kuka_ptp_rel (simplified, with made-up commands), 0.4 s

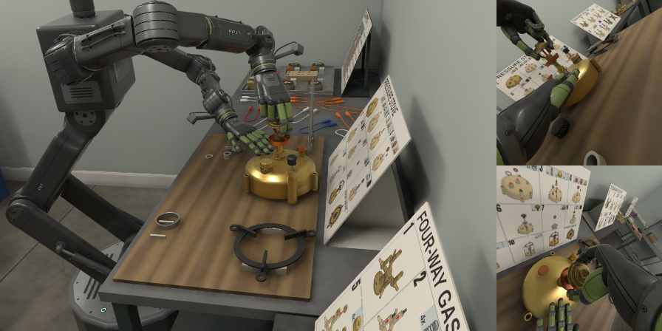R joints 112 32 -122 86 79 -93 123, 558 -286 179, 0 0 -100, 27 -96 0, 58, tips 15 10 124, 23 83 125, 6 83 125, -10 40 61, -22 39 55. L joints 58 10 -88 90 18 -34 47, 466 -180 28, 24 -33 -91, -52 75 -41, 30, tips 55 -104 74, 27 -143 97, 4 -154 101, -18 -145 97, -40 -123 85. Torso joints 380. Base. Camera 492 -1297 601, -2 89 -46, 100 -1 -5

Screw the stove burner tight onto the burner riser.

R: PTP_REL {A1 3.75, A2 15.02, A3 -1.16, A4 13.63, A5 -10.74, A6 25.41, A7 -37.92}
R: GRIP(56.1)
R: SET_thumb({thumb_x 0.3, thumb_y 2.3, thumb_z 0.0})
R: SET_ring({ring_x 0.1, ring_y -0.1, ring_z 1.6})
R: SET_little({little_x -0.4, little_y 0.0, little_z 2.1})
L: PTP_REL {A1 0.09, A2 -0.02, A3 -0.03, A4 -0.08, A5 0.15, A6 0.06, A7 -0.04}
L: GRIP(14.6)
